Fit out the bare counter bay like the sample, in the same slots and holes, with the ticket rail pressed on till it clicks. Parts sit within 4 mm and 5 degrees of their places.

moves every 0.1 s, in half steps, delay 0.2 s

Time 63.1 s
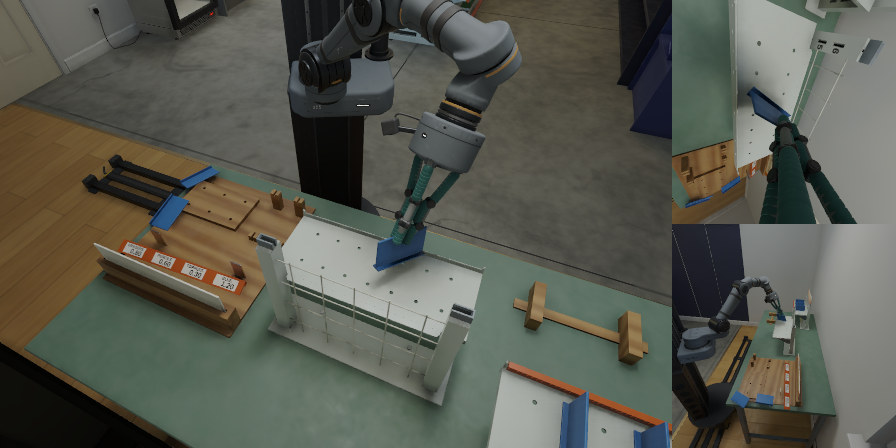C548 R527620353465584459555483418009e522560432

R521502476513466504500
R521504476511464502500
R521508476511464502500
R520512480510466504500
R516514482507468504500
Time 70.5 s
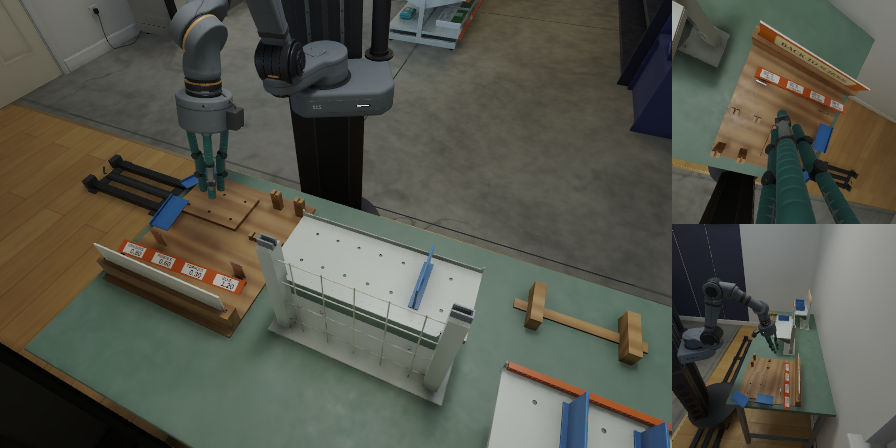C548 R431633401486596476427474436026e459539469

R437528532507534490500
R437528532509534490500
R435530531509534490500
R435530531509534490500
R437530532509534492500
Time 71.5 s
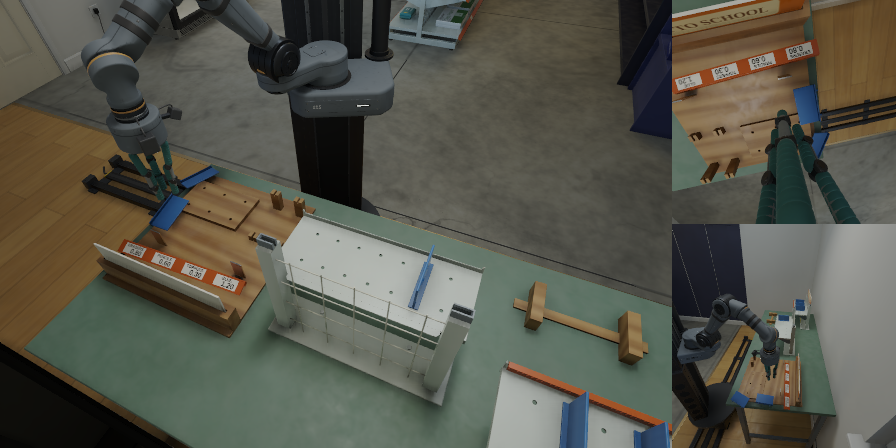C548 R394651419498600499400498496026e430552458

R444540530514534496500
R444544530513534498500
R452548527511532499500
R462550525511530499500
R476542518509524502500
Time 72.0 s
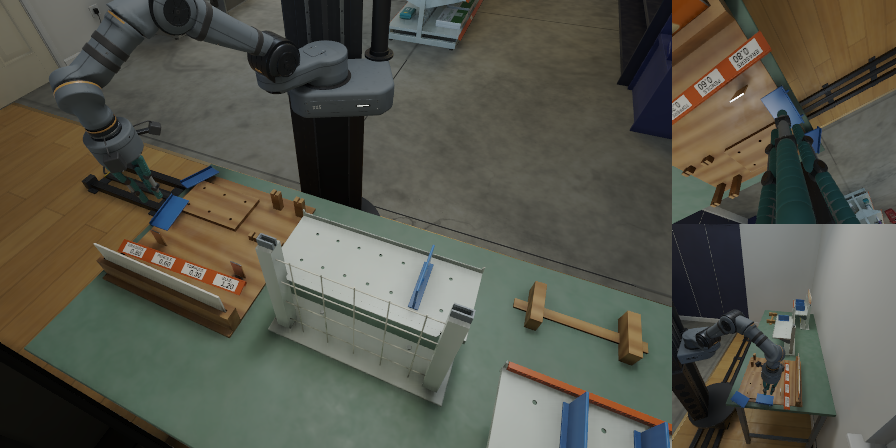C548 R380661426504599510403501525026e419564455

R488532511506516503500
R496516504
hold
hold
hold
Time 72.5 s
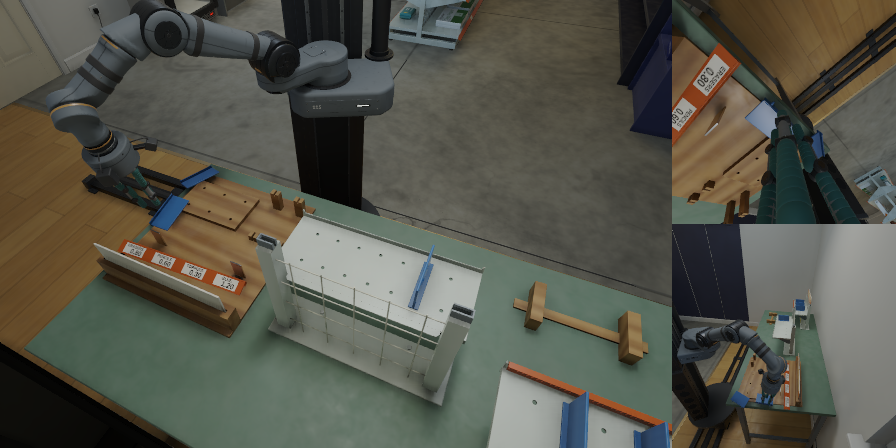C548 R375669430506599515408499540026e412573452

hold
R502514504500502497500
R503530508
R502538513500500497500
R503538511
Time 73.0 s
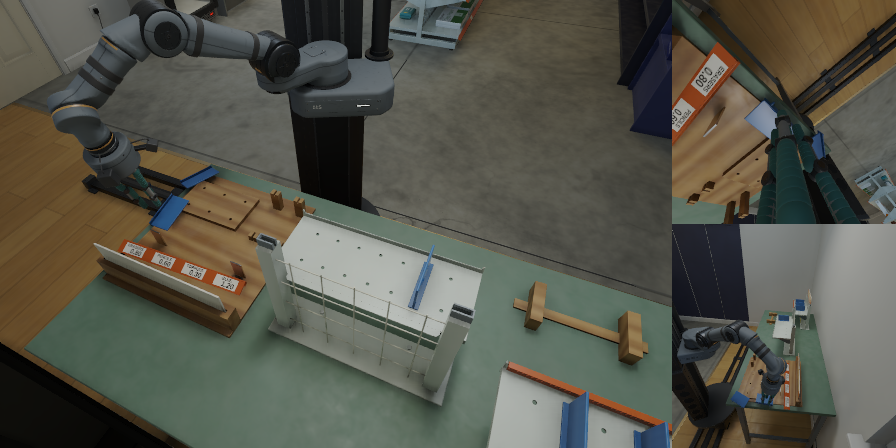C548 R375671431507599515409500541026e412574452

R503532508499500499500
R503524505
R502514504
hold
hold
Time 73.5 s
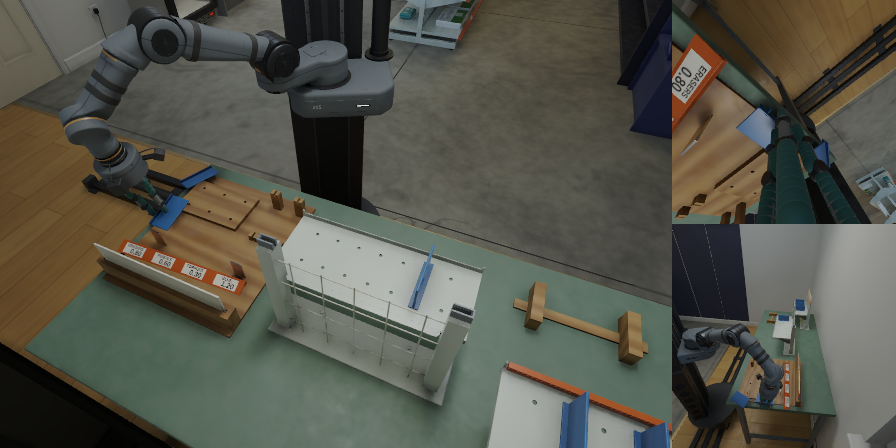C548 R376680433508599514409502541026e409577452

R500504500500500500475
hold
hold
hold
hold
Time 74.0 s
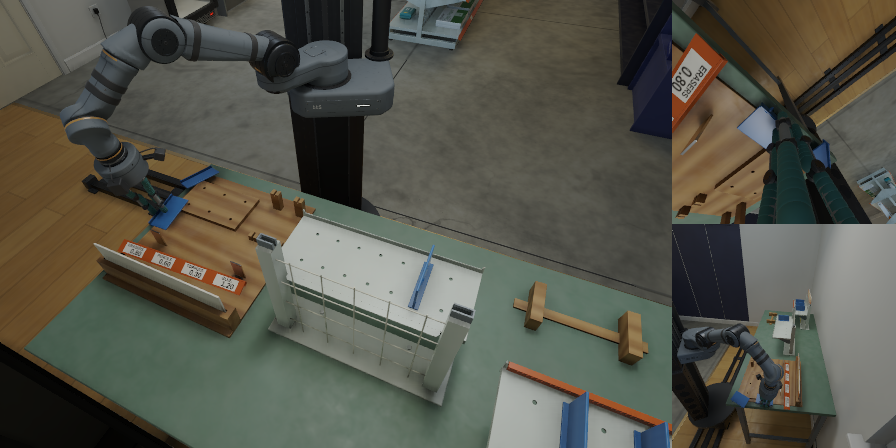C548 R376680433509599514409502541012e409577453

hold
hold
hold
R500498500
R500486500
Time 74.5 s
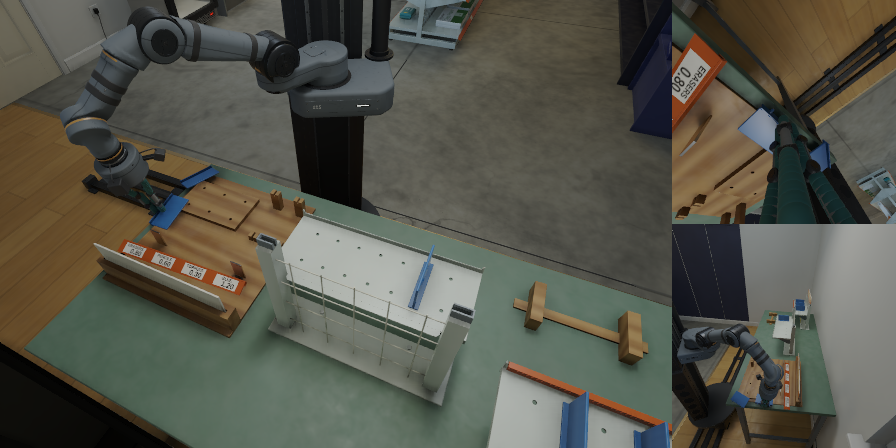C548 R376680433508599514409502541007e409577453

R500474500
R500472500
R500476500
R500486500
hold
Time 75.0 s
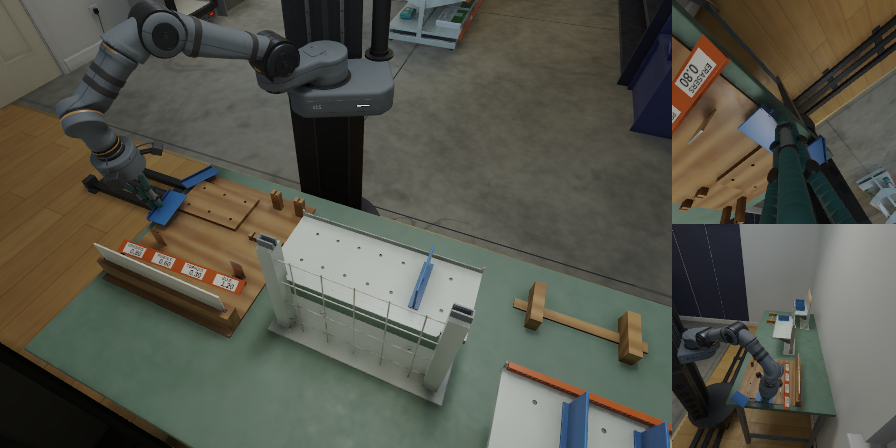C548 R376674433508599514409502541007e410574454

hold
hold
R507478495499494499500
R519454490499486499500
R539438481497478497500
R557432473497472497500
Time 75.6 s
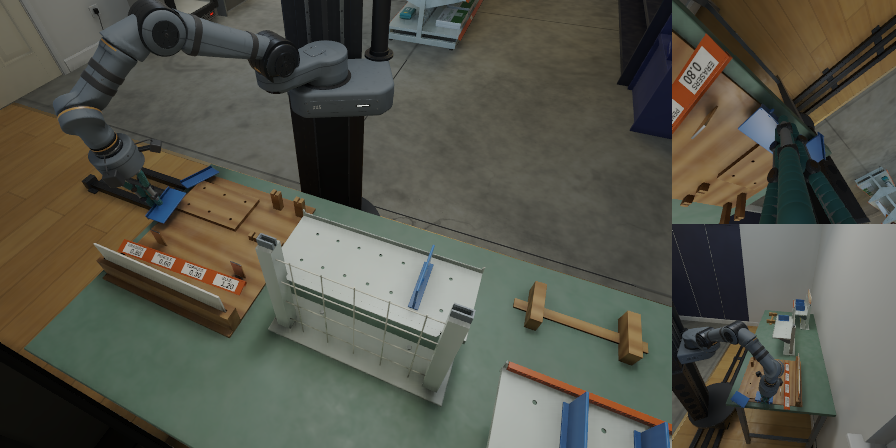C548 R376672432508599514408502539007e411572454

R569434465498468496500
R577438462497468495500
R581444460497470495500
R584450460497470495500
R587454457497468497500e552472496
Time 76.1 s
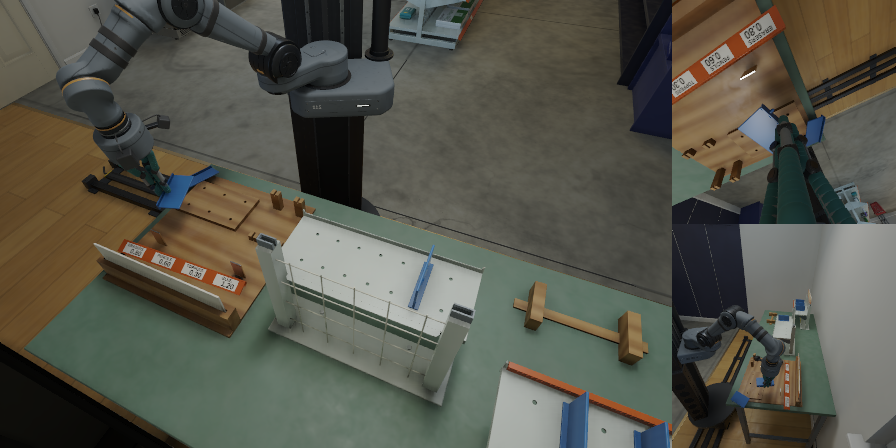C548 R394653424507599512401505511007e428557453

R587458457497468497500e552476496
R587462457496468496500
R591466455497468495500
R591468455498468496500
R589470454497470497500
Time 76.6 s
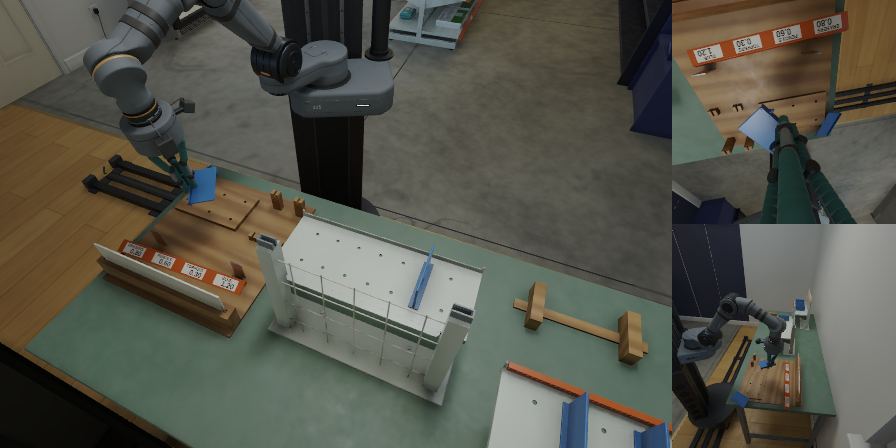C548 R418641412506599510402508480007e443550451

R591472455496470496500
R592474454496468496500
R592476454497468497500
R595480454497468497500
R594482455496468499500
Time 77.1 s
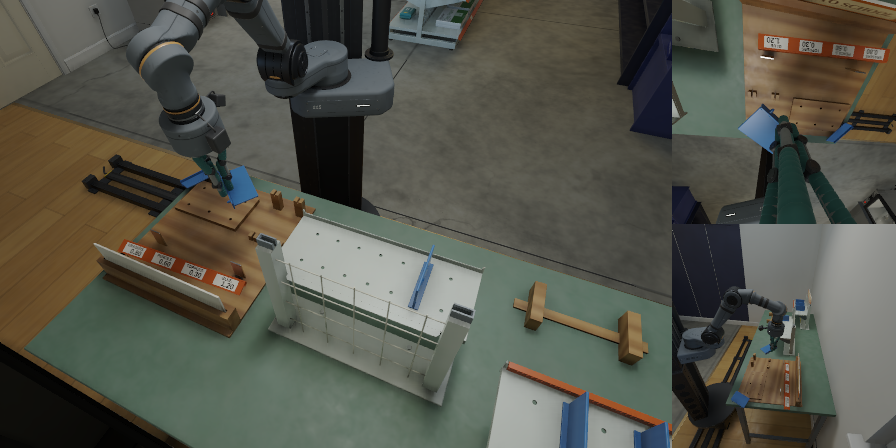C548 R443634400505599509413509452007e457549446

R592482454496468499500
R592484454497470497500
R594490452497470497500
R594492452496468499500
R595496454496468499500
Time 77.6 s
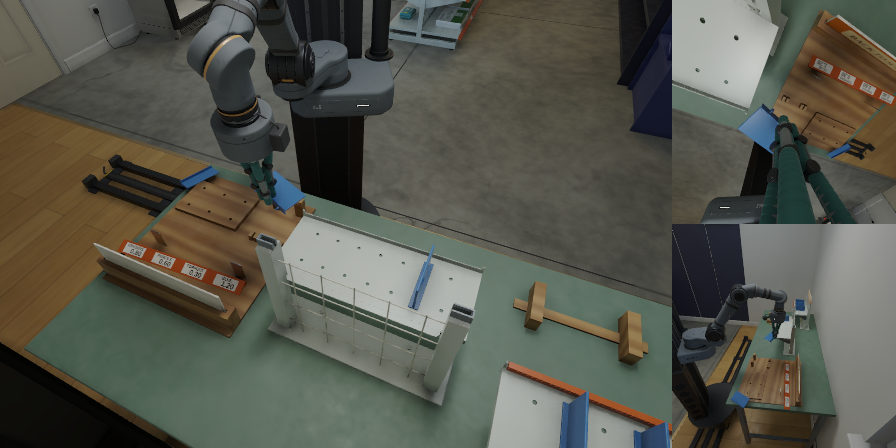C548 R466629388504600508429508430007e469550440

R588506458497470497500
R577516462497472497500
R552524472497478497500
R530526484497486500500
R512516492
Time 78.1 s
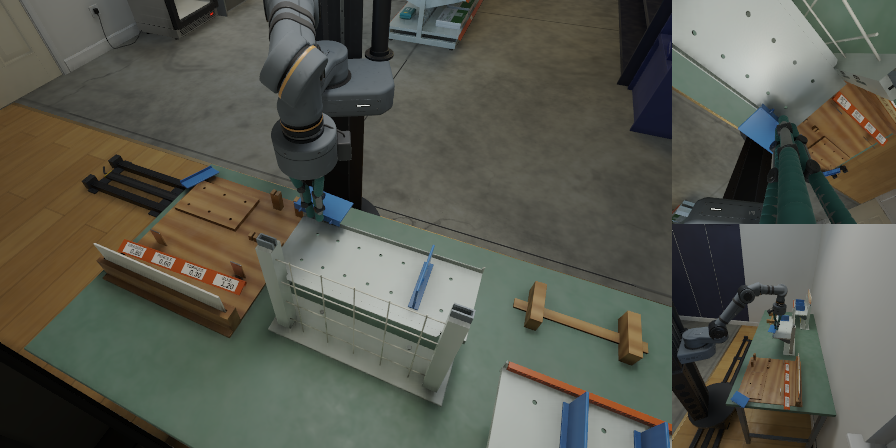C548 R492630375503600507454507411007e485558428

R504506498499498499500
hold
hold
hold
R500508497
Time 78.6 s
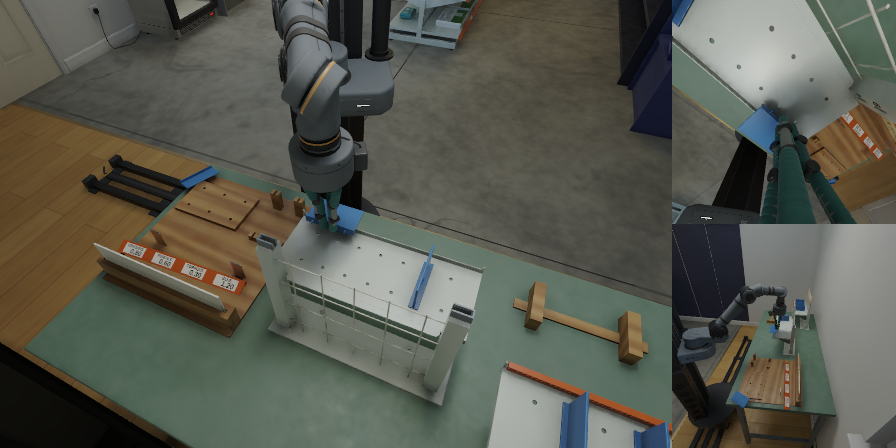C548 R495633374503600506458506409007e486558428

R500516494
R500518492503498500500
R501516493
R501510496
R500504500499500501510
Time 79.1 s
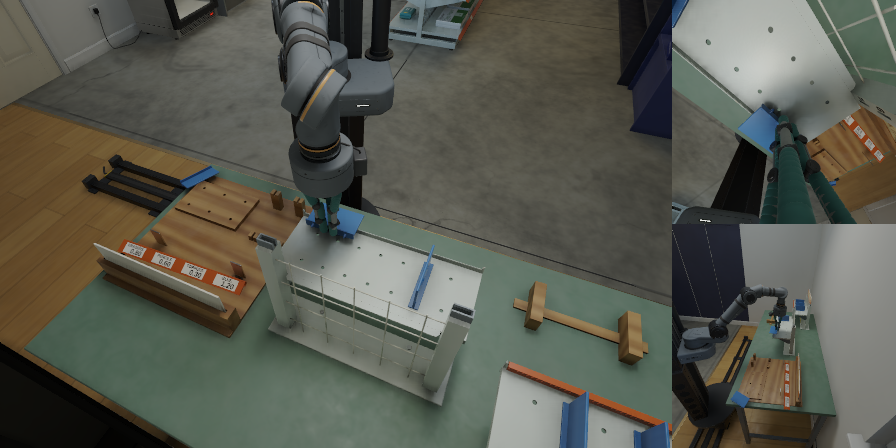C548 R495636373503600507459507409007e486561425

hold
hold
hold
hold
hold
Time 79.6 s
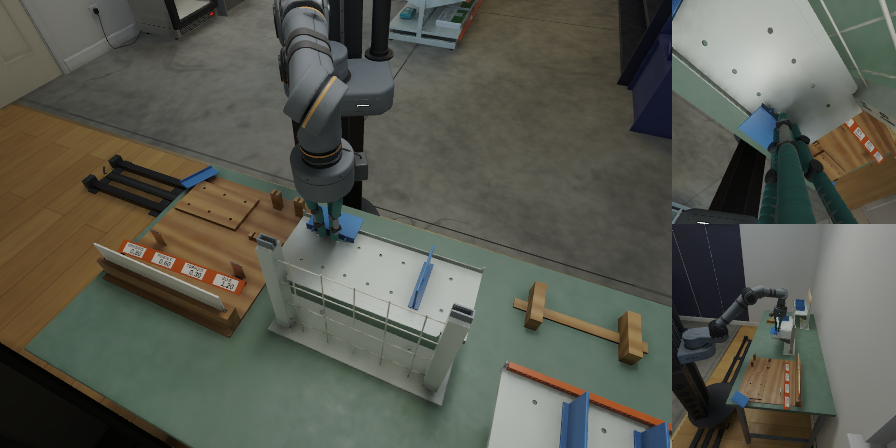C548 R495637372502600506459507409017e486561425

R500478500
R500460500499500501500
R502462504493502507500
R503474508489504515540
R507484517486504522540
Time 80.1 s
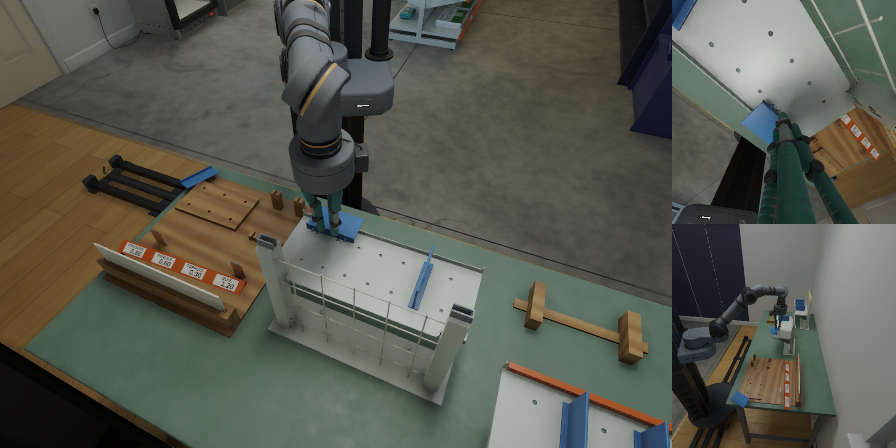C548 R495631373500600504458504409017e487558427

R508492524483506528540
R510498528480506531540
R512500529479506530540
R511502526479506527540
R511504526479508527540
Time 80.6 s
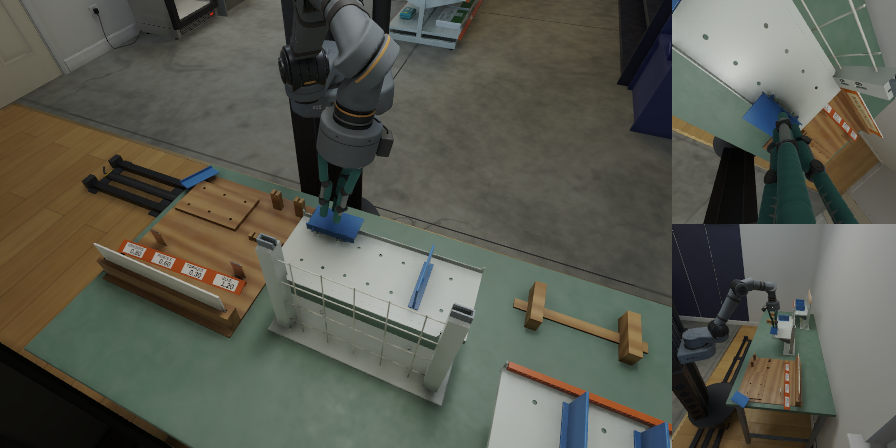C548 R497629379476596488456478413020e495549441

R513506528478508528540e530494529
R513506528478506528540
R510508528478506528537
R511510526478506528500
R510512522477506525500
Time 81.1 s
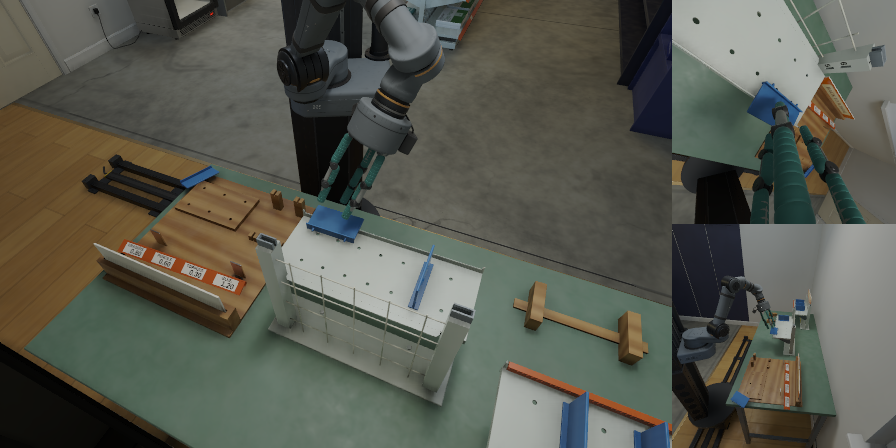C548 R500631386454584472460452422057e501546449

R507512517480504522500
R500512508484504518500
R500512500489502512500
R501508499495500506500
hold
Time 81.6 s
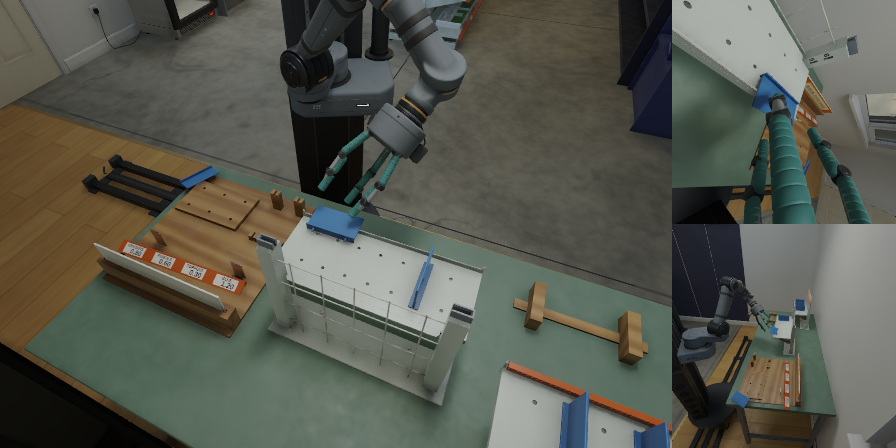C548 R502634390436565459470430435080e515550450

hold
hold
hold
R492504485
R486508471
R481512464
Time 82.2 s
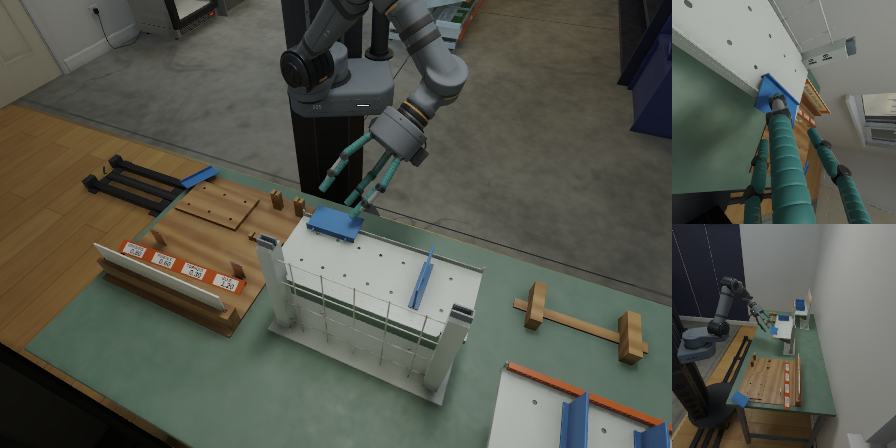C548 R502635389436565459471429436080e515551449

R482512463
R484510467
R487506472
R493496483500500500500
R498486493
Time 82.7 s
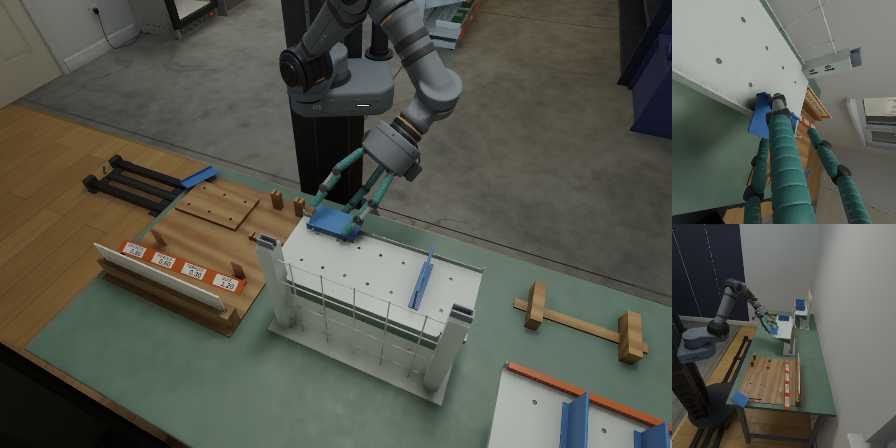C548 R497637380436565459470430436080e514554444

R500480500
R500478500
R499482499
R499486499
hold
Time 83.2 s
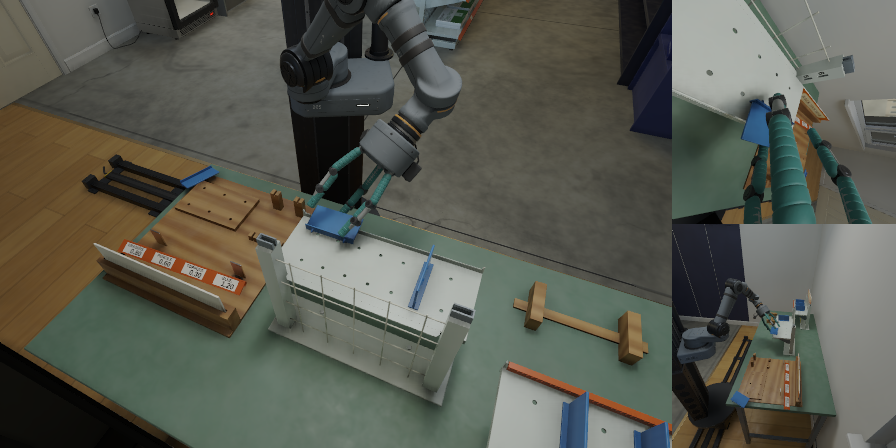C548 R497634379436565459470430435080e513553444

hold
hold
R501500499500500500460
R500500500500500500460
R500500500500500500460
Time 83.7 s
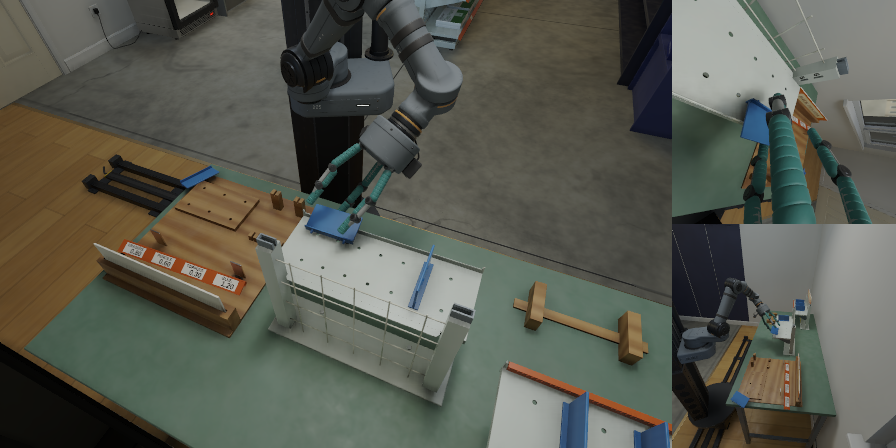C548 R496632378435565459470430436080e512552445

R500500500500500500460
R500500500500500500460
R500500500500500500460
R500500500500500500460
R500500500500500500460
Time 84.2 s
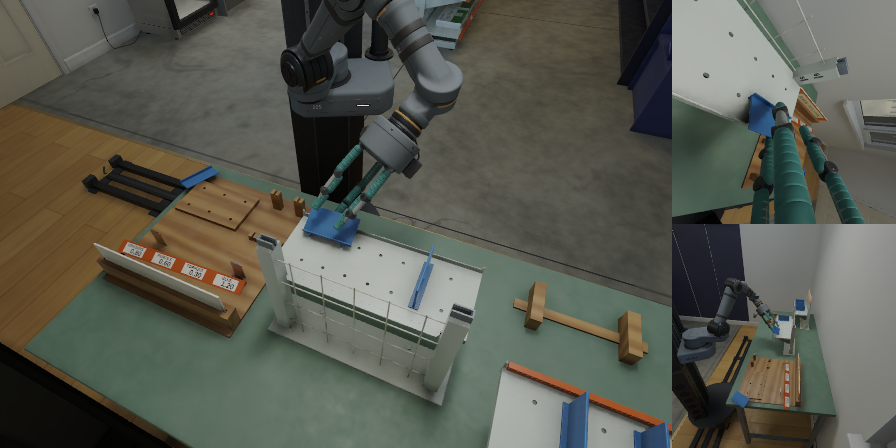C548 R496632378435565459470430435046e512552445

R500500500500500500467
hold
hold
hold
hold
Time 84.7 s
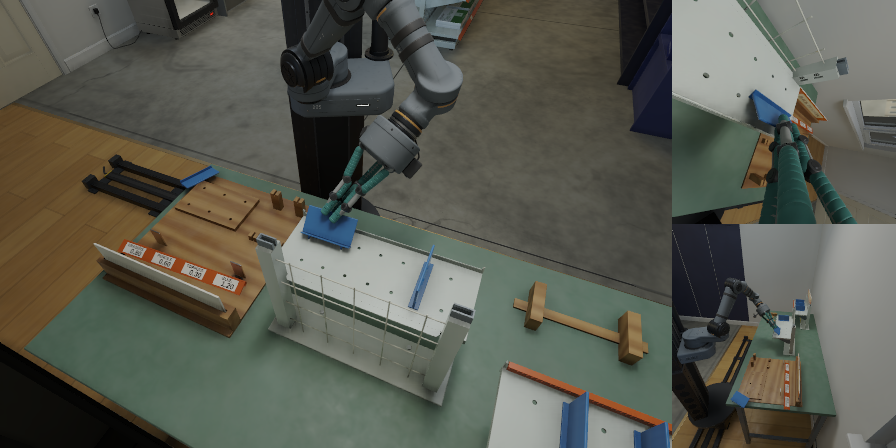C548 R496632378435564459470429436010e512552445

hold
hold
hold
R500482500503498500500
R501464499504496501500
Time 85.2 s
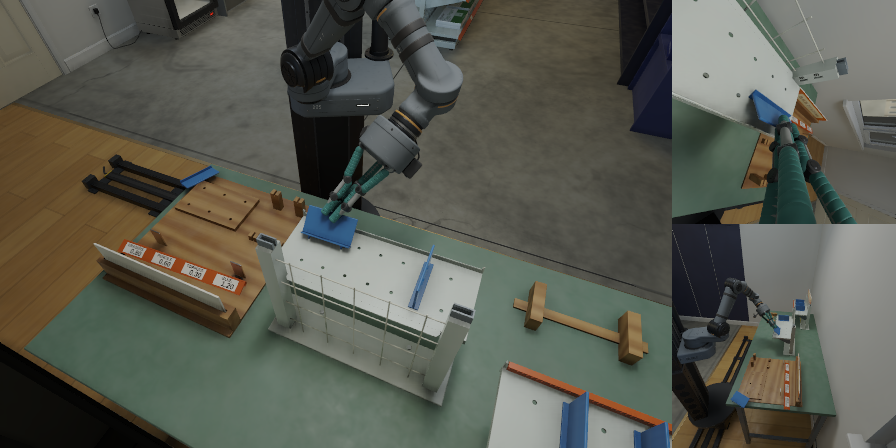C548 R496632378435564459471429436009e512552445

R503464497510490501500
R505476494516484503500
R509484487520478505500
R513486482521474503500
R514488481523470504500
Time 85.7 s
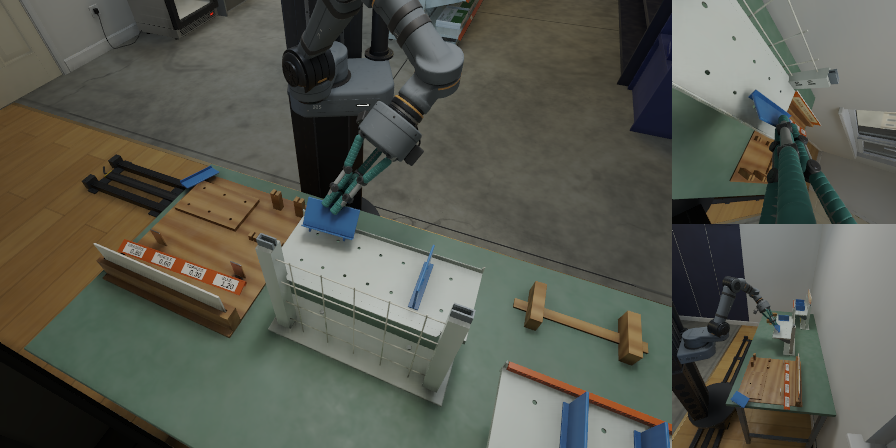C548 R498624377439568459480437425009e510549447

R514492481523470504500
R516494479521470503500
R516494479521470503500
R516496479520470505500
R516498479519468503500
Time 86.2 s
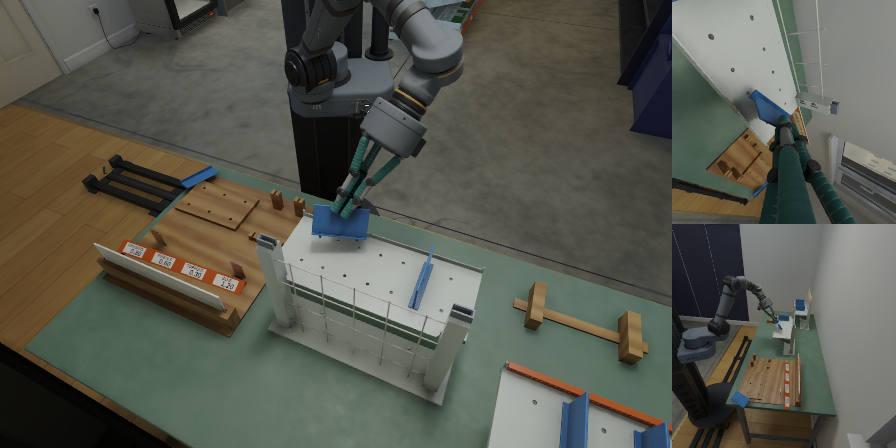C548 R502622371448575459506455411009e508548446

R516498479519468503500
R514496478519468503500
R517498478519468503500
R517498478519466503500
R517498478516466503500
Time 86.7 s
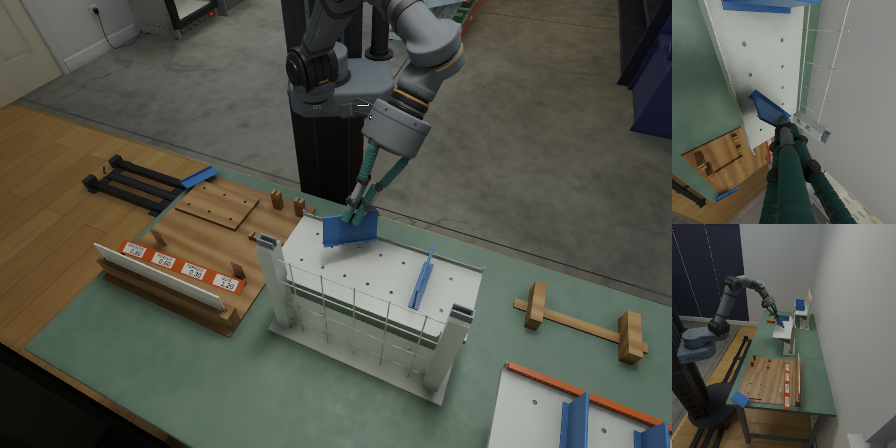C548 R506621366458581459534472410008e507548444

R516498479516466503500
R516500479516466503500
R516502479513466504500
R514502478513466504500
R516502479513464504500
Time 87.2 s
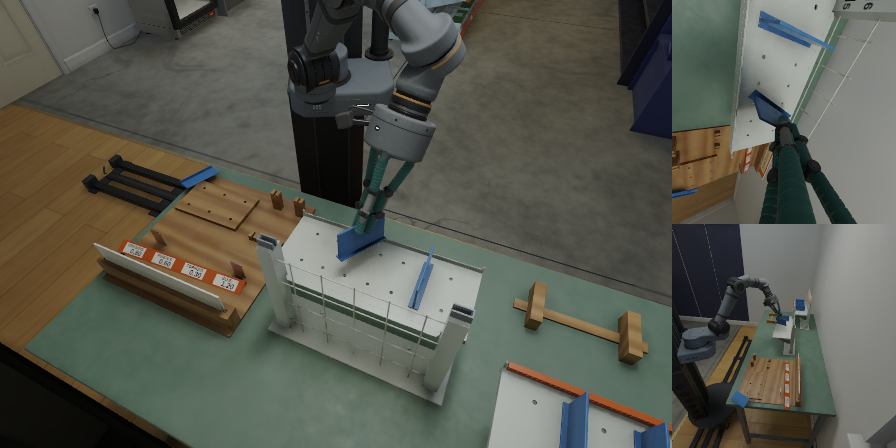C548 R511621360468586459562487423008e507550440

R517504478513464504500
R516506479511464502500
R513510482510466501500
R511512485509468502500
R508512491506474503500
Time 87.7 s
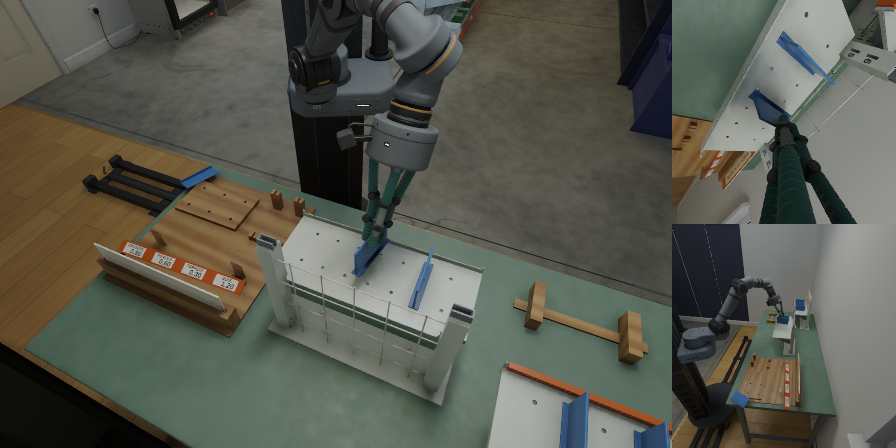C548 R515623354478589461584497446008e507553436

R504510496504482501500
hold
hold
R500500500
hold
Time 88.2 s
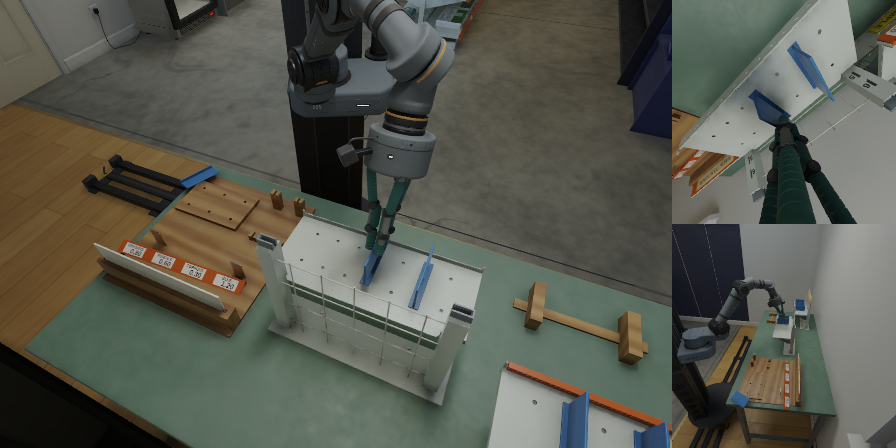C548 R516625353483591461591500458008e505554435

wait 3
R501510499
R503522494501498501500
R501524496
R500520497
R500510500
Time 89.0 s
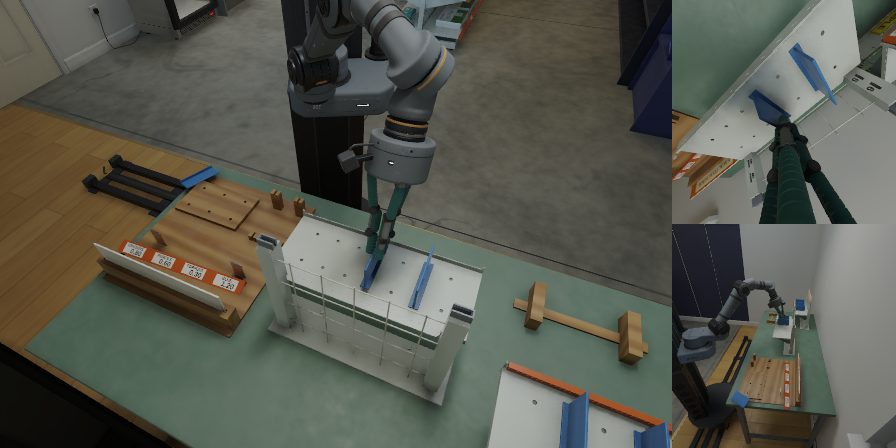C548 R516628352482591462591501459008e506555434

hold
hold
R500504500500500500517
hold
hold
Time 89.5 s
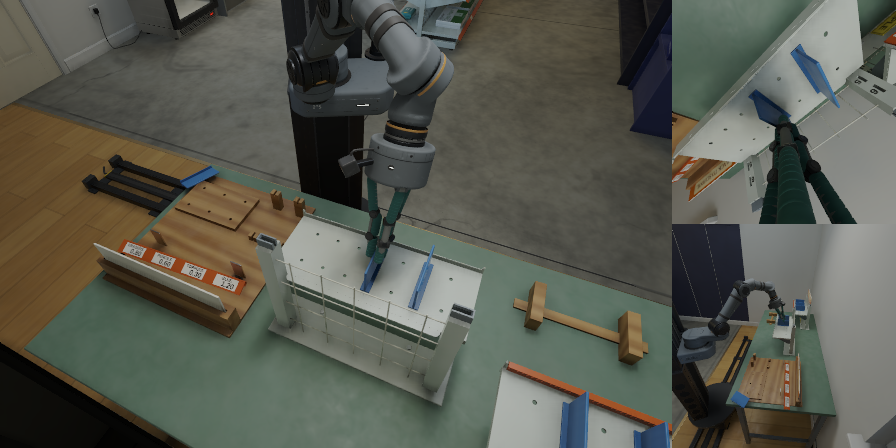C548 R516629352482590461591500459008e506555433

hold
hold
hold
R502490504
R505470512
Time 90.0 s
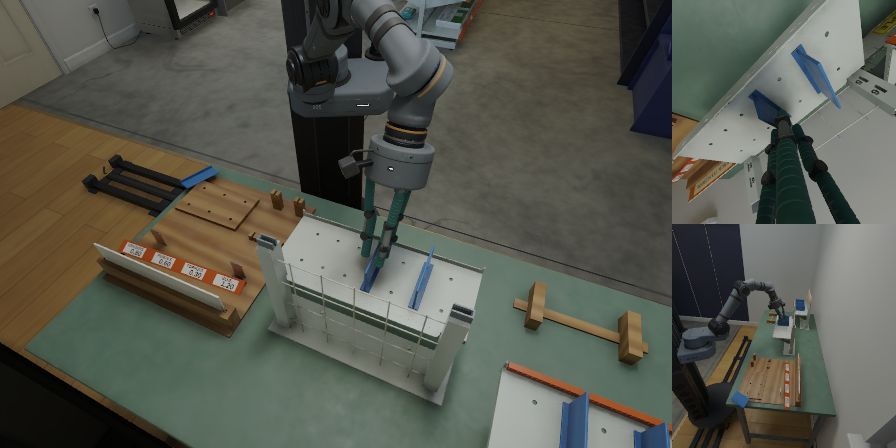C548 R516630352482590461591500459026e506555433

R510456519
R510456519
R505470512
R502488504
hold
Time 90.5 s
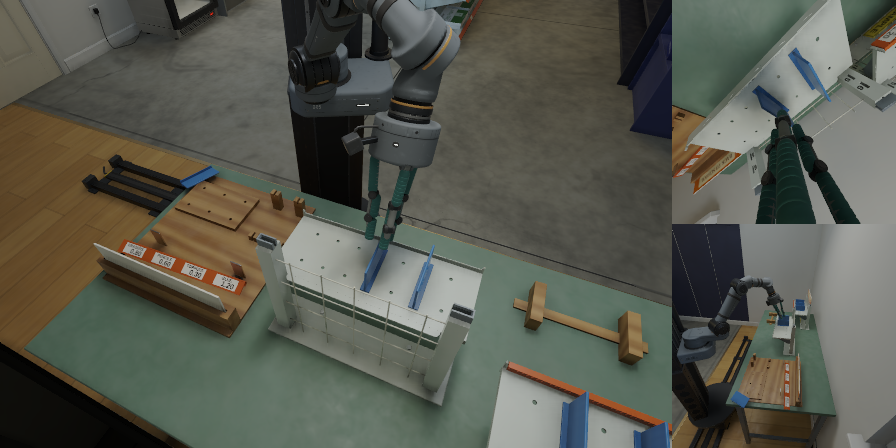C548 R518620356482590461591500459026e506552437

hold
hold
R496484513501508496500
R487468529500516492500
R469464547498524487500
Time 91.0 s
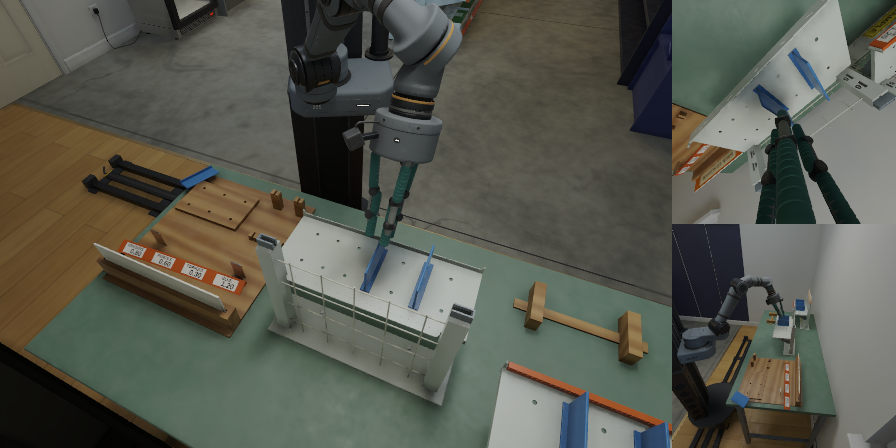C548 R518620356482591461591500458026e506552437

R450468562498530482500
R434478567499534480500
R429490568499534480500
R427502566499534483500
R427506566500534482500
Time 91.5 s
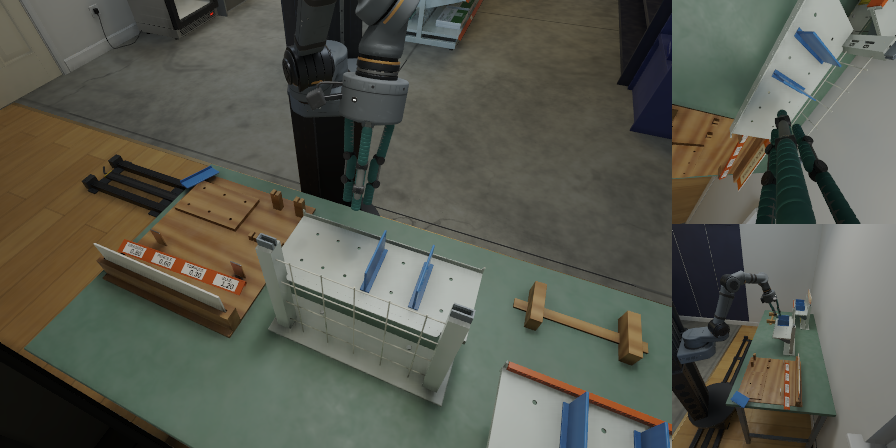C548 R504612373487592463574484434026e492541454

R426510565500534482500e438486560
R424512564502534483500
R423516562502534483500
R427518561502534483500
R427520561502534483500
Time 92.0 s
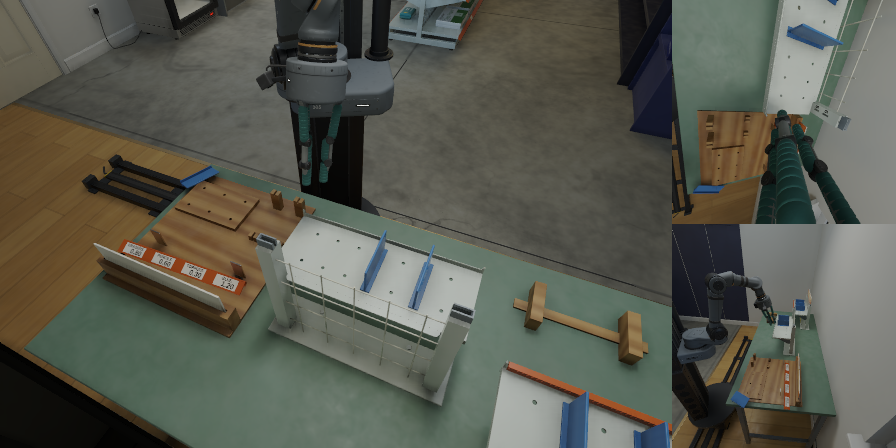C548 R486615389491593465549474417026e479538468

R424522561502534483500
R424524561502534483500
R425526559503534484500
R427528558503534484500
R427530558503534484500
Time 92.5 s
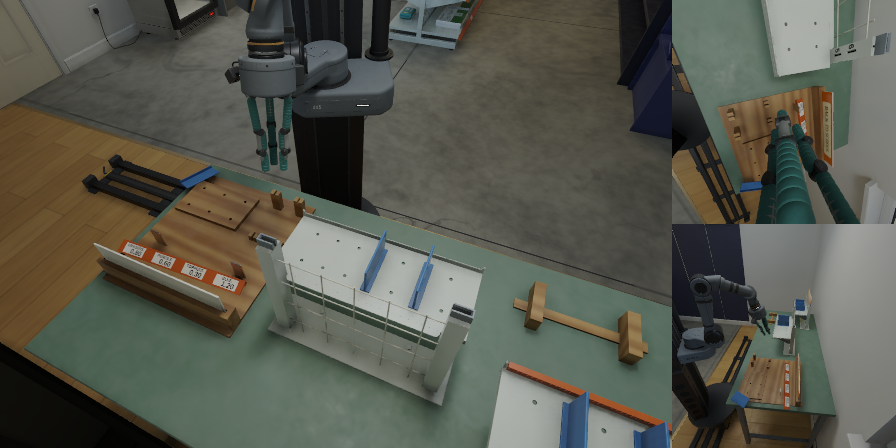C548 R465621405496595468515469406026e468536484

R427530558503534484500
R427530558503536484500
R425532557505536486500
R425532557505534486500
R428534556505534486500
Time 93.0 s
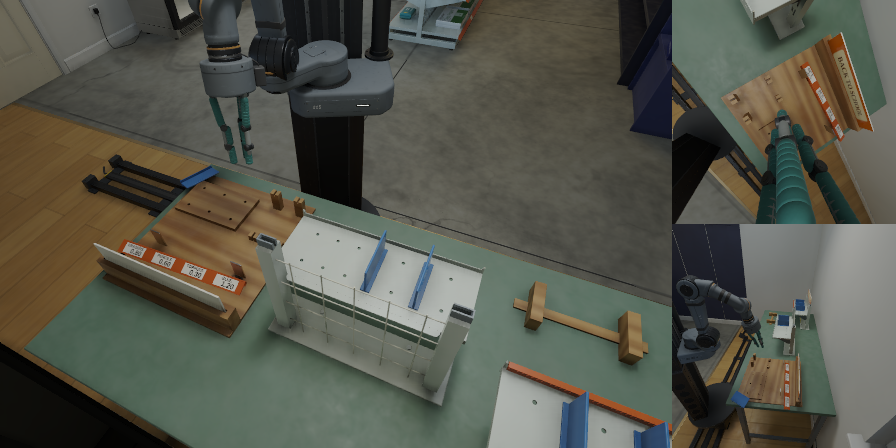C548 R443630423501596471475473407026e460536494

R427536558505534486500
R428536556505536486500
R427536555505536486500
R428538556506534487500
R428540556506534487500
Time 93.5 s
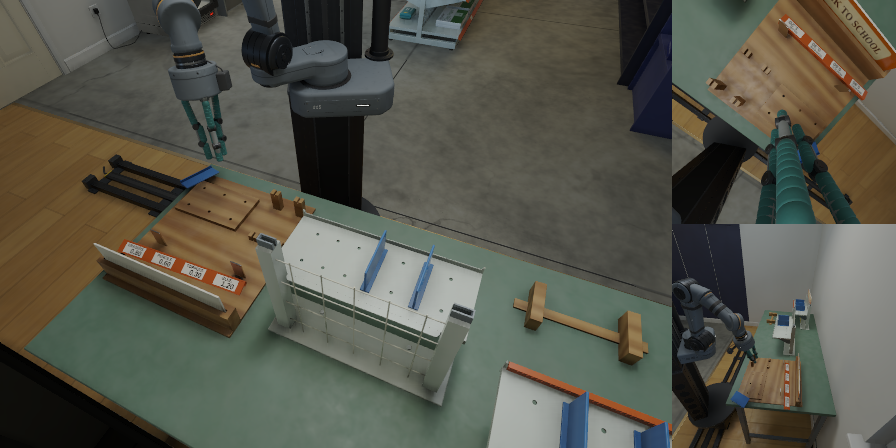C548 R423640438507596474443482420026e449537495

R428540554506536487500
R428542554508536488500
R429544555508536488500
R431546553508534488500
R432548552508534488500
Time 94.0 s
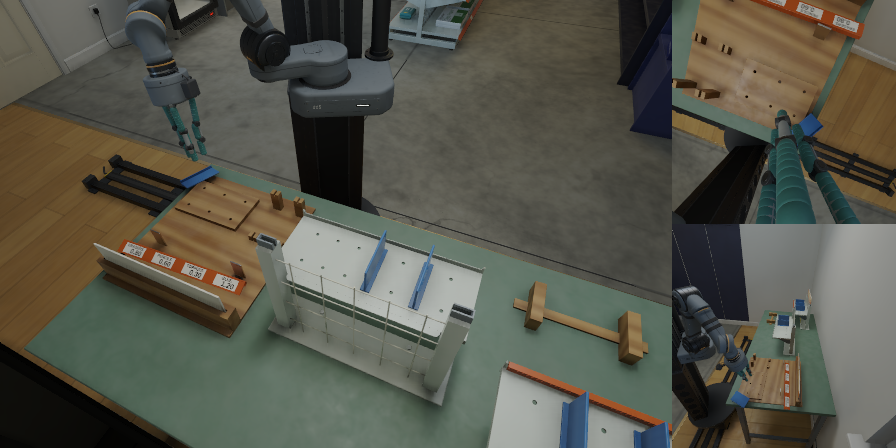C548 R405650452511597477420495440026e435540494

R436552548509536490500
R443560543508534491500
R452562535508532491500
R470554522507524493500
R486540509505516497500
